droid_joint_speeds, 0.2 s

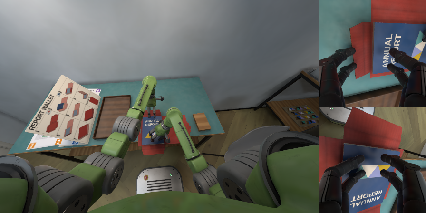R joints -18 -39 65 78 70 -126 -37, 346 0 40, -10 41 -91, -22 88 42, 32, tips 18 -24 146, 18 24 146, -18 24 146, -18 -24 147. L joints -20 24 43 28 58 -139 74, 533 15 57, -24 0 -97, -97 1 24, 67, tips 19 41 147, 18 -43 147, -18 -43 147, -18 41 146. Torso joints 689. Base. Head -5 55. Camera 104 -6 746, 57 -5 -82, -9 -100 0

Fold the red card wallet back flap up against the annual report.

[0.00, 0.00, 0.00, 0.00, 0.00, 0.00, 0.00, 0.61, 0.000, 0.000, 0.000, 0.000, 0.000, 0.000, 0.000, 0.000, 0.000, 0.000, 0.000, 0.000, 0.00, -0.01, 0.04, -0.01, 0.02, -0.03, 0.03, 0.59, 0.000, 0.000, 0.000, 0.000, 0.000, 0.000, 0.000, 0.000, 0.000, 0.000, 0.000, 0.000, 0.000, 0.000, 0.000, 0.00, 0.00, 0.00]
